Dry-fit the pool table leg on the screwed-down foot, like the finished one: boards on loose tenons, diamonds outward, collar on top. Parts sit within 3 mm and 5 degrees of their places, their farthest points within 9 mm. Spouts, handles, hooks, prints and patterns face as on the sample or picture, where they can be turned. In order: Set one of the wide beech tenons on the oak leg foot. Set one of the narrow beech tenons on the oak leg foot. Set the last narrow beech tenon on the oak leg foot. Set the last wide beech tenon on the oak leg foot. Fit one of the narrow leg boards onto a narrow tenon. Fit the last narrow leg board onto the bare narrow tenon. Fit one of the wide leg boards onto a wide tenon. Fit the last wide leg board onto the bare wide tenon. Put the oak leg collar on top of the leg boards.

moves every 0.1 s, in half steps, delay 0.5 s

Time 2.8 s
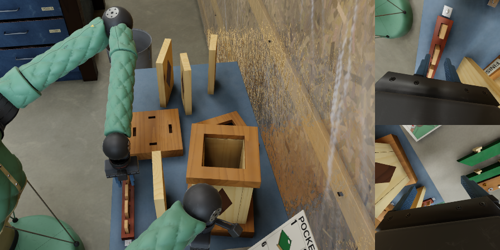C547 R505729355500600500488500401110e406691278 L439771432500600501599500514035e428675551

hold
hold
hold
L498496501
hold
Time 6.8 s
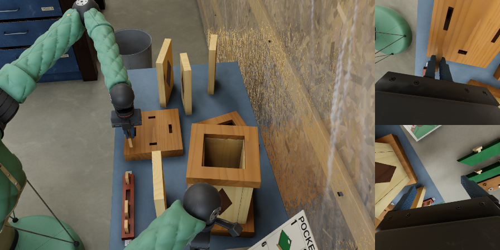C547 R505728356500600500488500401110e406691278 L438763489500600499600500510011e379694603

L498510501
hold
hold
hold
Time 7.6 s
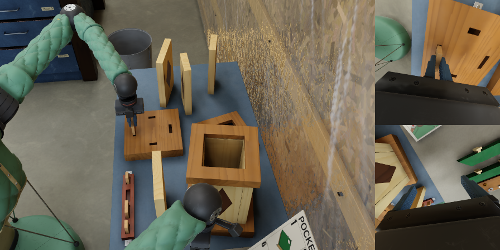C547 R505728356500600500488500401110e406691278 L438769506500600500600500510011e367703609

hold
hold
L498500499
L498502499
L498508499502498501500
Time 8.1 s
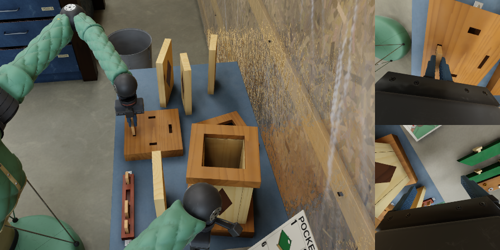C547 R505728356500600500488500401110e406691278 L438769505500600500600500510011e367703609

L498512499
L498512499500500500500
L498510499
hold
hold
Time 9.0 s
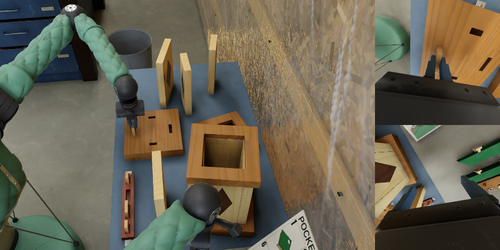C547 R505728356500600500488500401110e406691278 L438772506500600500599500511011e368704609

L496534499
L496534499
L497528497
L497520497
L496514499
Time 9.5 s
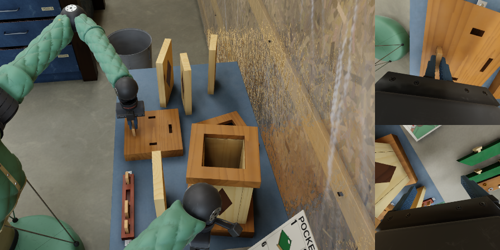C547 R505728356500600500488500401110e406691278 L438774506500600500599500511011e368704609

L496500499
L496490499500502500517
L496486499
L496486499500500500500
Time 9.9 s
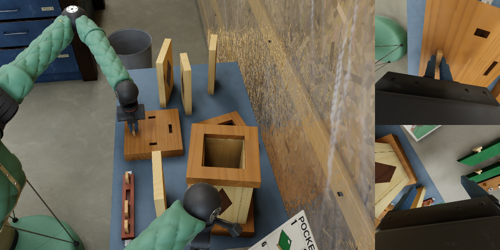C547 R505728356500600500488500401110e406692278 L438778506500600501599500511012e368705609

hold
hold
hold
hold
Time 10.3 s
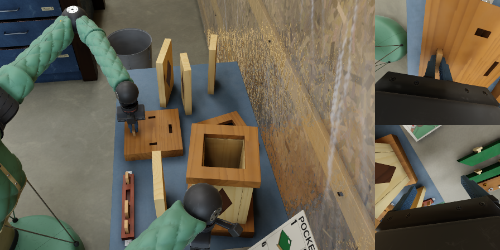C547 R505729356500600500488500401110e406692278 L438778506500600500600500510016e368705609

hold
L499480498
L498460493
L497448474
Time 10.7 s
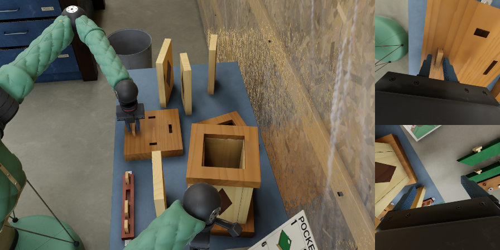C547 R505728356500600500488500401110e406691278 L438777506500600500599500510028e368705609

L497448449
L499472422
L498502403500500500503e600448441
L497512394e607448430
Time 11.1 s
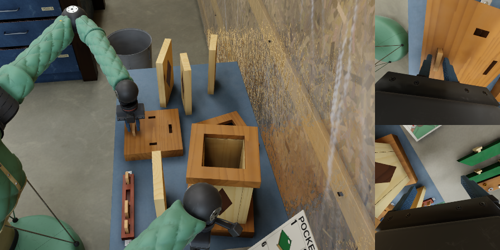C547 R505728356500600500488500401110e406691278 L438776506500600500599500510028e368705609

L495508392500500500506e606452426
L493504391498500499500e604462419
L495502394e599468415
L496500396e594470412
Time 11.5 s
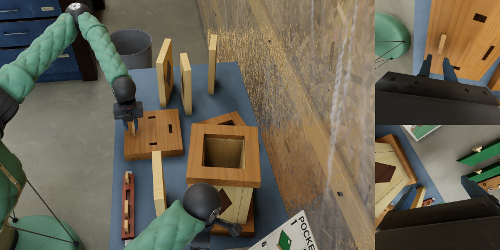C547 R505728356500600500488500401110e406691278 L438767496500600500599500510028e377699605

L497498407e581474414
L497500420
L496508438
L497514463
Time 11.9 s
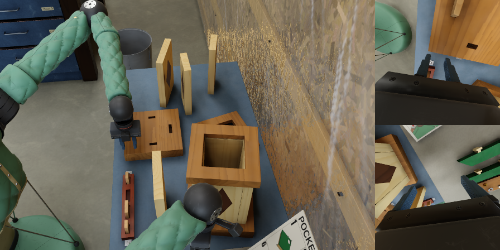C547 R505729356500600500488500401110e406691278 L438770473500600501599500510034e398688589

L496516484
L497510495
L498502499500502500500
R498498499
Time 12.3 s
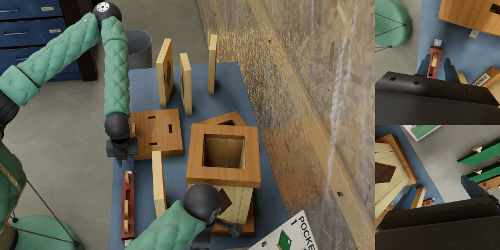C547 R505729356500600500488500401110e406691278 L437770451500600500599500510034e417681569

hold
hold
hold
L499498502
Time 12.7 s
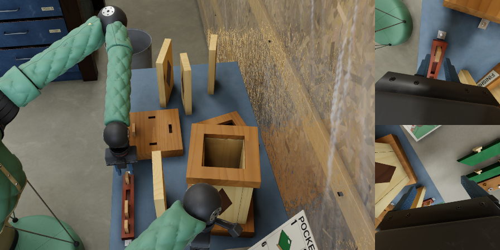C547 R505728356500600500488500401110e406691278 L437774447500600500600500510034e420682567

hold
L498498501
hold
hold
hold
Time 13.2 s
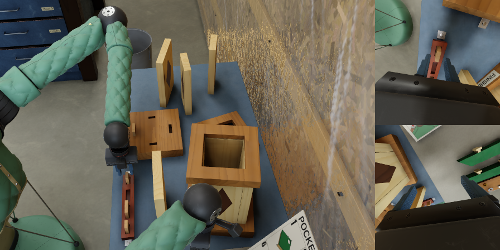C547 R505729356500600500488500401110e406691278 L437774447500600500600500509034e420682567

L498512499
L498526499
L498530499500498500500e514514488
L500526500500498500466
L498516499
L498506499
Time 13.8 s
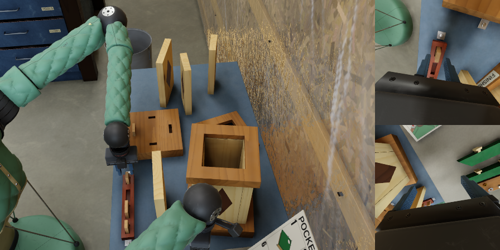C547 R505729356500600500488500401110e406691278 L437774448500600500600500509034e420683567

L498500499
hold
hold
hold
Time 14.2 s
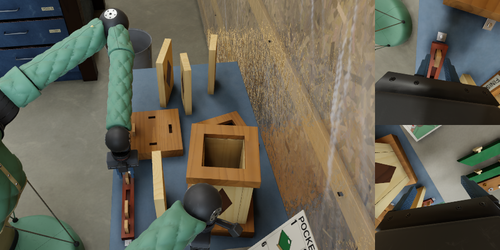C547 R505729356500600500488500401110e406691278 L437780448500600500599500510033e421685566

hold
L498480499
L498462501500504500500
L501446511500516500500
L505442525500528500500
L510452543500536500500e465496539
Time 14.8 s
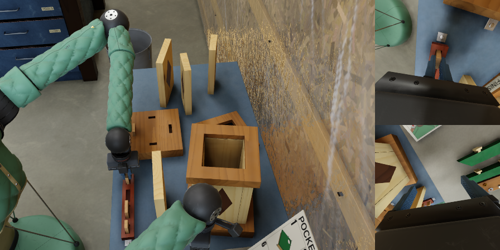C547 R505729356500600500488500401110e406691278 L437781448500600500599500510011e421685566

L514464557500538500500e458506548
L517476568500538500500e453516552
L519482575501540498500e447520557
L520484577501540498500
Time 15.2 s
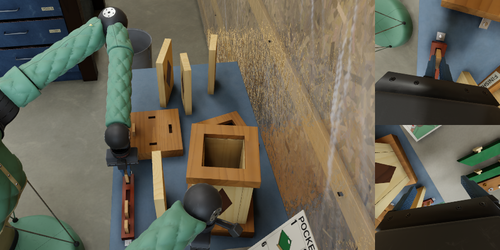C547 R505729356500600500488500401110e406691278 L437774449500600500600500505011e419683568

L518486577500538500500
L519490575502538501500
L519492575502540499500e455524538
L518494572501538498500e453520536
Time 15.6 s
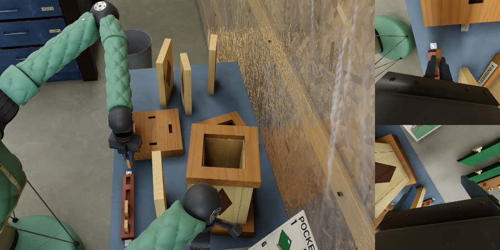C547 R505729356500600500488500401110e406692278 L440767460499600500597500477011e408684579

L517494574500538500500
L516494578502540501500
L516496578502540501500
L514496577500538500500
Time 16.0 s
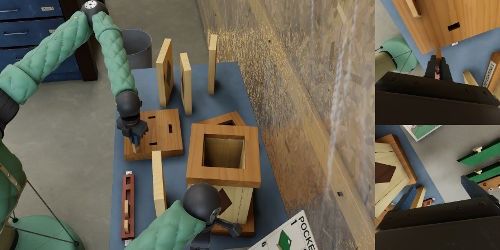C547 R505728356500600500488500401110e406691278 L446764479500600500584500446011e392691594

L513496579501538498500
L513496581501538498500e456522522
L513498579500540500500
L511504572502538501500
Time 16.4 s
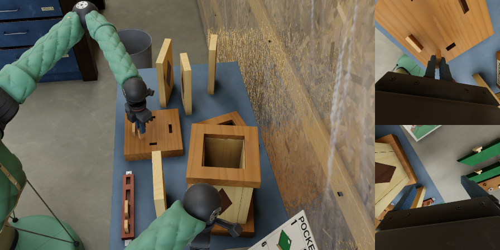C547 R505729356500600500488500401110e406691278 L450763496500600500565500424011e380698603

L509510561502536499500
L506516542501530498500
L503518526500524500500
L500516513500518500500
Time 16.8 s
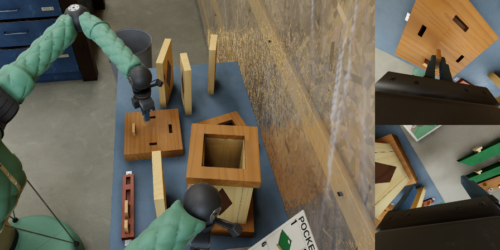C547 R505728356500600500488500401110e406691278 L453763514500600499541499409011e368704609

L499512504501512498500
hold
hold
hold
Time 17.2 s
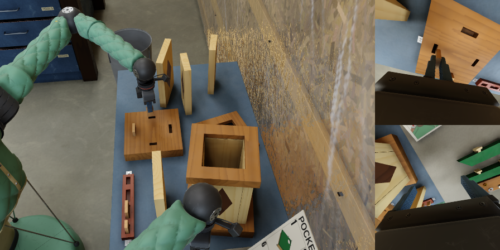C547 R505729356500600500488500401110e406692278 L455767526500600500518500402011e362708612

hold
hold
L497496497
hold
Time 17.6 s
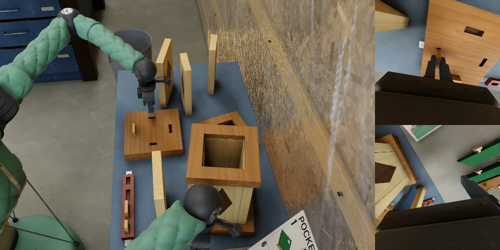C547 R505729356500600500488500401110e406692278 L455769527501600500510500401011e361709612

hold
L499496498
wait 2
L500500500
L500504500
L498508499
L498510499
L499512498
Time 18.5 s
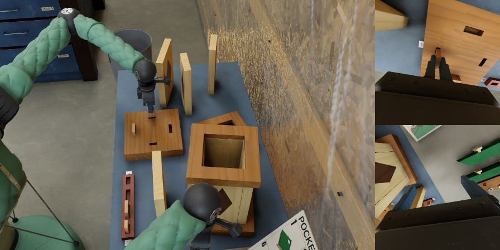C547 R505729356500600500488500401110e406692278 L455769526501600500510500401011e361709612

L499510498
hold
L498506499
hold
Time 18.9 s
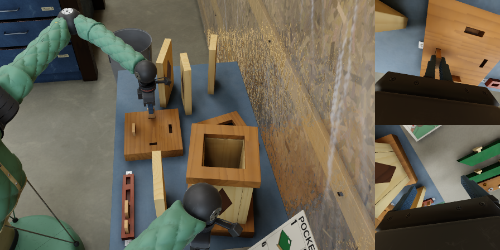C547 R505729356500600500488500401110e406692278 L456771527501600500510500401011e362709612

hold
L498514499
L499524498
L499532498
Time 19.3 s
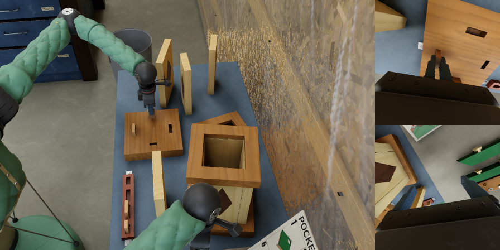C547 R505729356500600500488500401110e406692278 L456772527501600500510500401011e362710612

L498536499
L496534499e512494495
L496528499e514494494
L497518497
hold
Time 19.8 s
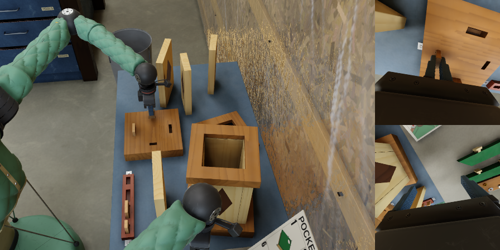C547 R505728356500600500488500401110e406692278 L456774527501600500510500401011e362710612

L497502497
L497490497500500500517
L497486497
hold
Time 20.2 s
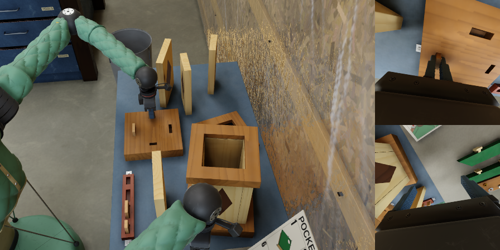C547 R505729356500600500488500401110e406692278 L456778527501600500510500401011e362710612

hold
hold
hold
L500498500
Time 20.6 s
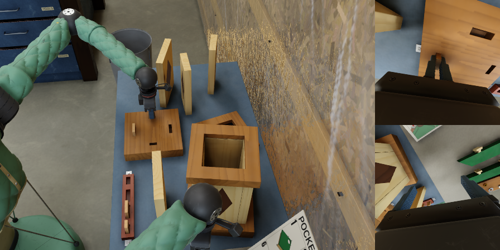C547 R505729356500600500488500401110e406692278 L456778527501600500510500401011e362710612

hold
hold
L496478499
L497458495500498500500
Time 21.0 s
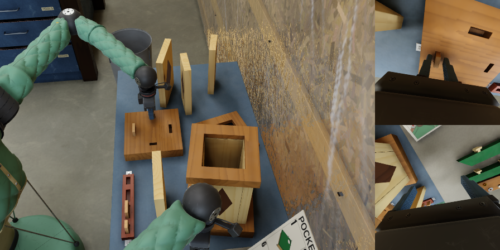C547 R505728356500600500488500401110e406692278 L456777526501600500510500401028e362710612

L496448478500486500500
L494448458500472500500
L491464428500466500500
L487480404500464500500e573454466
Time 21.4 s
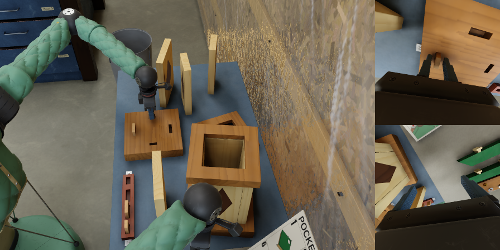C547 R505729356500600500488500401110e406692278 L456777527501600500510500401028e362710612

L483494390500464500500
L484500388500466500500
L484504388499466502500
L485504391500466500503e594460439
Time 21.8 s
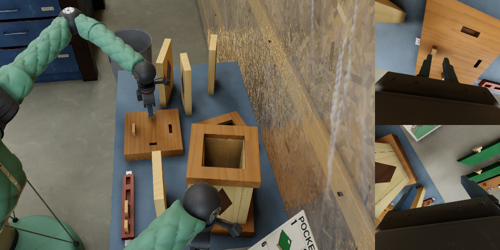C547 R505728356500600500488500401110e406692278 L455768522501600500521500402028e364707611

L483504390500466500500e594458432
L483502390498466499500e591462427
L484502387498466499500e593466420
L484500388498464499500e592472411
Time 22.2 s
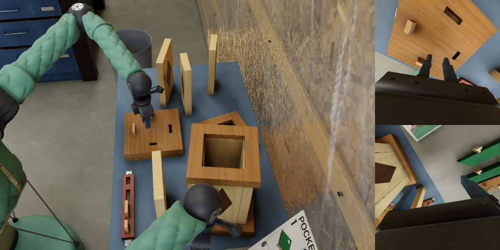C547 R505729356500600500488500401110e406692278 L452766500501600501546500411028e380698603

L484500387498464501500e589474408
L486500387498464501503e584472402
L486500389500464500500
L486500387500464500500
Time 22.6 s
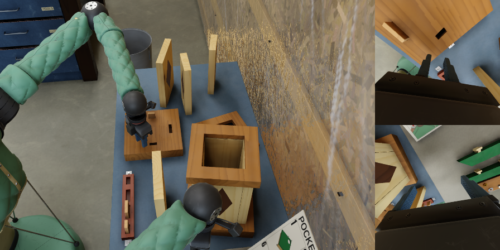C547 R505729356500600500488500401110e406691278 L449767476501600501567500426031e399690589

L486500389498466499500e571484392
L488498388498466499500e565484388
L490496390500466500500e560488386
L490500390500466500500e554492385
